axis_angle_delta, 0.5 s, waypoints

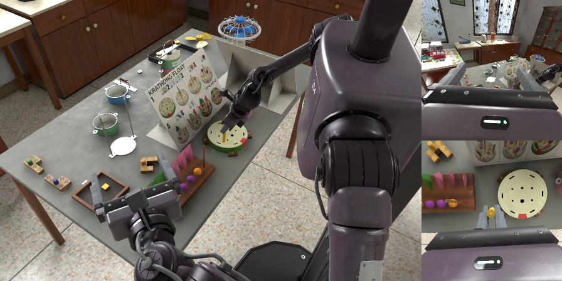R 360 -323 172, 40 -14 -91, -35 -93 -1, 12. L 457 258 590, 57 -82 -7, -82 -58 0, 110. Base. Camera 246 594 1041, 13 -69 -71, -98 -19 0

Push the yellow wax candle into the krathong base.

right position: -2.1 -10.5 -2.3; rotation: -0.03 0.02 -1.00 15.3; gripper: 0.0
left position: 0.0 0.0 0.0
base: 0.0 0.0 0.0
